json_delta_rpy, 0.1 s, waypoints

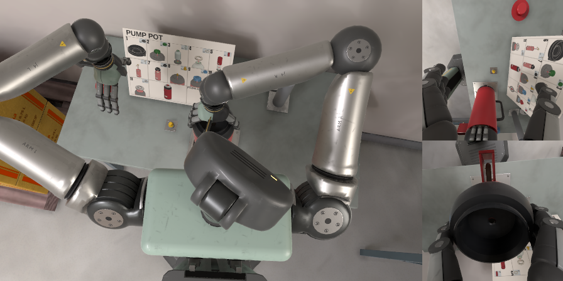R 355 22 289, 1 1 -100, 14 99 1, 126, tips 0 -78 143, 23 69 146, 0 73 145, -23 69 146. L 447 326 334, 1 0 -100, 98 -22 1, 126, tips 0 87 137, 23 -86 139, 0 -86 139, -23 -86 139. Base. Camera 0 15 1225, 30 1 -95, 5 -100 0

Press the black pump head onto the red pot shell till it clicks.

{"right": {"position": {"x": 0.4, "y": -0.2, "z": -4.4}, "rotation": {"roll": 0.6, "pitch": -0.1, "yaw": -0.1}, "grip": 0.94, "thumb": {"thumb_x": 0.0, "thumb_y": 42.0, "thumb_z": 8.9}, "index": {"index_x": 0.0, "index_y": -24.9, "index_z": 3.9}, "middle": {"middle_x": 0.0, "middle_y": -27.1, "middle_z": 4.8}, "ring": {"ring_x": 0.0, "ring_y": -20.0, "ring_z": 3.6}}, "left": {"position": {"x": 0.0, "y": -0.5, "z": 0.1}, "rotation": {"roll": -0.3, "pitch": 0.0, "yaw": -0.7}, "thumb": {"thumb_x": 0.0, "thumb_y": 1.0, "thumb_z": 0.1}, "index": {"index_x": 0.0, "index_y": -0.4, "index_z": -0.5}, "middle": {"middle_x": 0.0, "middle_y": 0.0, "middle_z": -0.4}, "ring": {"ring_x": 0.0, "ring_y": -0.6, "ring_z": -0.4}}, "base": {"forward": -0.8, "left": 0.7, "turn_left": 0.0}}
